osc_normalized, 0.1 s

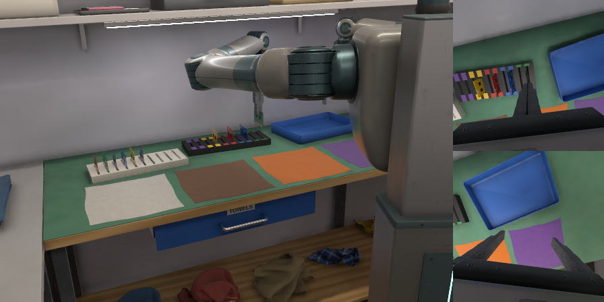R 669 28 160, 0 0 -100, 0 -100 0, 128. L 695 340 120, 0 0 -100, 34 -94 1, 1. Base. Camera -877 389 534, 94 5 -34, 4 -100 -4

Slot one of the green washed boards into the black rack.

[0.000, 0.000, 0.000, 0.000, 0.000, 0.000, -1.00, 0.000, -0.001, -0.048, 0.000, 0.000, 0.000, 0.99, 0.000, 0.000, 0.000]
